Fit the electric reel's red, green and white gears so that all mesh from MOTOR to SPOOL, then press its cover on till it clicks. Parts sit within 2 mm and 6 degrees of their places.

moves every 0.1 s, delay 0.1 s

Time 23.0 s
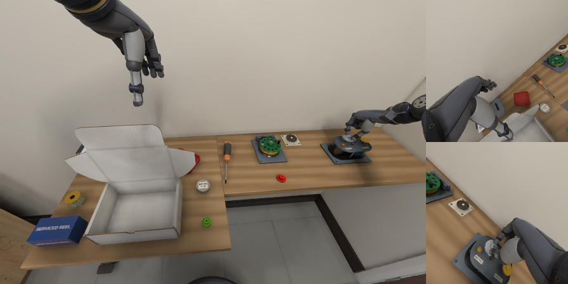C544 R633610372499600503475497597002t515534625i516560626m506544566r490541559l479540554e622577273 L466538327500600500495500400096t515512623i521394624m504394625r487393622l472396602e391520291

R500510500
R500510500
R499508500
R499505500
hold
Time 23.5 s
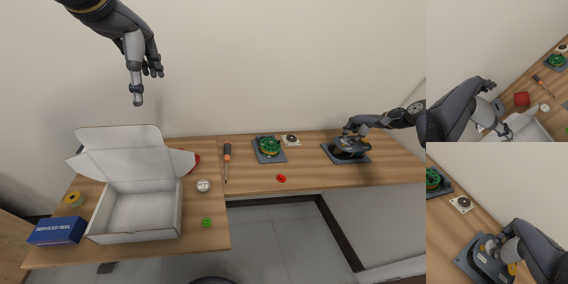C544 R632615372499600503475497597002t515534625i516560626m506544566r490541559l479540554e622579273 L466538327500600500495500400096t515512623i521394624m504394625r487393622l472396602e391520291

hold
R500500500
hold
Rt501506498i501495499
Rt500502500i500498500
Rt500499500i500501500
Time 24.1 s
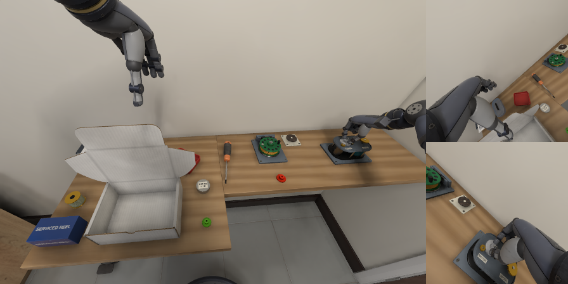C544 R632615372499600503475497597003t515534625i516560626m506544566r490541559l479540554e622579273 L466538327500600500495500400096t515512623i521394624m504394625r487393622l472396602e391520291

Rt500498500i500502500
Rt500497500i500503500
Rt500497500i499503500
Rt500497500i499501500m500500501r500500501l500500501
Rt500499499m500500502r500500502l500499502
